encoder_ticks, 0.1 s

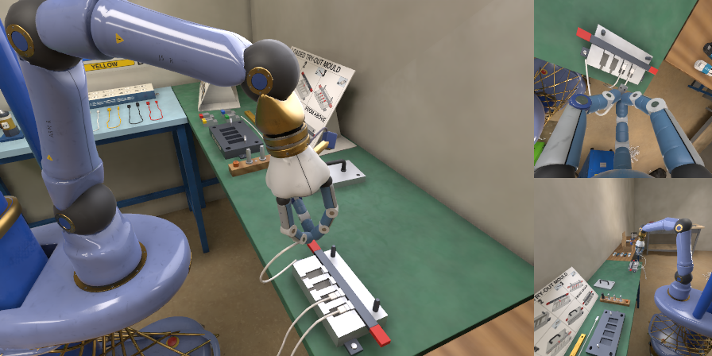R joints 27 8 3 96 0 62 54, 485 -191 182, 22 -10 -97, 19 -97 14, 2, tips 0 -12 145, 2 4 145, -10 4 145. Torso joints 427. Base. Camera 386 -556 532, 7 83 -55, 99 -11 -4
2359,2137,2086,3136,2045,2758,2662,2,0,-12,145,2,4,145,-10,4,145,427,0,0,2048

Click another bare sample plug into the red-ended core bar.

2347,2240,2084,3098,2037,2798,2673,0,0,-3,140,-9,-5,136,2,-1,138,427,0,0,2048
